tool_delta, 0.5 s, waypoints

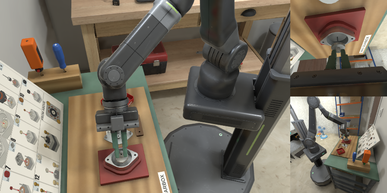R -68 614 364, 8 81 -58, 99 0 14, 11. Base. Camera 1564, 0 73 68, 100 0 0

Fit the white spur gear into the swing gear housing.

R506500509500500500489 B500500500
